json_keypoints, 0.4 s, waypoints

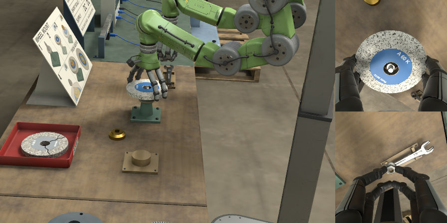R 494 -164 121, 0 0 -100, -20 -98 0, 14, tips 19 -15 146, 18 16 146, -18 7 142, -18 -4 143. L 479 145 110, -1 0 -100, 85 -52 -1, 126, tips 19 76 144, 18 -77 144, -18 -78 144, -18 78 144. Base. Camera -59 1766 895, 24 -86 -45, -95 -30 6
{"right": {"points": [494.8, -164.3, 241.3, 497.9, -147.3, 121.3, 491.0, -180.9, 121.3], "thumb": [18.9, -14.6, 146.4], "index": [18.4, 15.6, 146.3], "middle": [-18.4, 6.9, 142.4], "ring": [-18.4, -4.1, 142.6]}, "left": {"points": [479.8, 144.8, 229.8, 541.3, 106.6, 109.4, 416.6, 182.8, 110.2], "thumb": [19.1, 76.4, 143.9], "index": [18.4, -77.4, 143.7], "middle": [-18.4, -77.5, 143.7], "ring": [-18.4, 77.6, 144.0]}, "base": [0.0, 0.0, 0.000]}

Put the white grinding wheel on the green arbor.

{"right": {"points": [494.4, -164.1, 241.6, 496.2, -154.1, 121.6, 492.1, -173.9, 121.6], "thumb": [18.5, -0.6, 140.6], "index": [17.4, -9.4, 133.3], "middle": [-18.4, -4.9, 136.6], "ring": [-18.4, 8.2, 136.4]}, "left": {"points": [479.7, 144.7, 221.8, 539.9, 107.3, 101.5, 418.1, 181.8, 102.1], "thumb": [18.1, 50.4, 150.9], "index": [19.4, -37.4, 151.7], "middle": [-17.4, -36.5, 151.7], "ring": [-17.4, 29.7, 151.9]}}
